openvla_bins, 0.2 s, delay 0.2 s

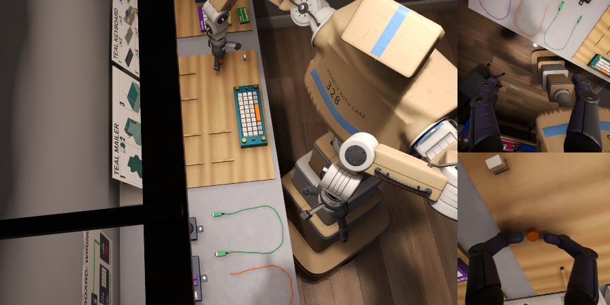R -33 -365 1951, 4 42 91, -24 89 -39, 30, tips 0 -23 130, 0 23 131. L 240 156 1198, 4 42 91, -56 -74 37, 126, tips 0 75 146, 0 -74 147. Base. Camera 1633, -3 -42 -91

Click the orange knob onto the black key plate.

128 128 128 128 128 128 40 128 129 128 128 127 128 128 128 128 128 128 128 255 128 128 128 128 128 128 128 128 128
